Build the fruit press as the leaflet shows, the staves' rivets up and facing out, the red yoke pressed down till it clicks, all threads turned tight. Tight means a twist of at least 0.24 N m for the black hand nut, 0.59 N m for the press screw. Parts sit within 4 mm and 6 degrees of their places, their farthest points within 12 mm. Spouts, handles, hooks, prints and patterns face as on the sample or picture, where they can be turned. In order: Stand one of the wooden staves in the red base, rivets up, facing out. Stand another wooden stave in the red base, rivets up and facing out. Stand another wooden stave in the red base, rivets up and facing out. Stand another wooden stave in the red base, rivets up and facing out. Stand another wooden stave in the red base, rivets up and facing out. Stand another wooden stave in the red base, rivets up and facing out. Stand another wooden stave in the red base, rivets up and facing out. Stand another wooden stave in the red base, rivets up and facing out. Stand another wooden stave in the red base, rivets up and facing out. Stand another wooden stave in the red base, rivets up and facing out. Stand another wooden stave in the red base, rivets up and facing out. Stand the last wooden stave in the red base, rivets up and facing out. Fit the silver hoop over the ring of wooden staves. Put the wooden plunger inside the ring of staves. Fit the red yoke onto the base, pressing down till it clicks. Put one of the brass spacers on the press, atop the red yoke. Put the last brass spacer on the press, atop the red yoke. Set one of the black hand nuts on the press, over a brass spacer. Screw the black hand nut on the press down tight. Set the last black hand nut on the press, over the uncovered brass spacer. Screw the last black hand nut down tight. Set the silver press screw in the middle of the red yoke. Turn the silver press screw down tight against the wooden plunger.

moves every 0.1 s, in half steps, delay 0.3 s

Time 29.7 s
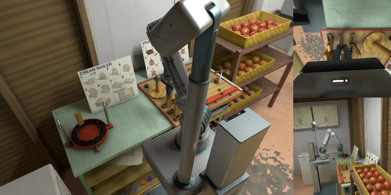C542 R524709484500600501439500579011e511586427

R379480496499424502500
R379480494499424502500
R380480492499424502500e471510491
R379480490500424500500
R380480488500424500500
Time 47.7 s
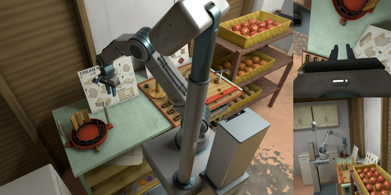C542 R449698476500600501417499555026e498590420

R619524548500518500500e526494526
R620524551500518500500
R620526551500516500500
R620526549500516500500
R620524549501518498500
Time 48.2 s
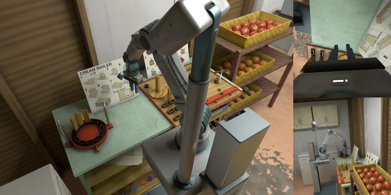C542 R481704489500600501426499567026e506587426

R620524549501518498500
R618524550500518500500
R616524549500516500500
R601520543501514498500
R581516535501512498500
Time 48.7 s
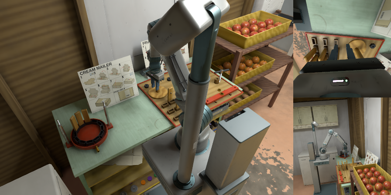C542 R512711502500600501438500578026e514589439

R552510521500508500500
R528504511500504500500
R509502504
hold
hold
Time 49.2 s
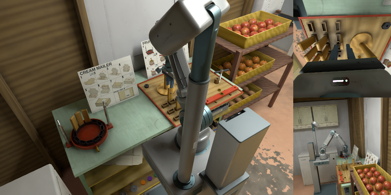C542 R531715509500600500445500583026e520592448

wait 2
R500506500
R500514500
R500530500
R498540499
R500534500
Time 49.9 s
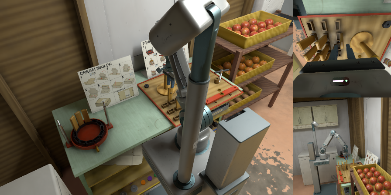C542 R531716509501600501445500583026e520593449

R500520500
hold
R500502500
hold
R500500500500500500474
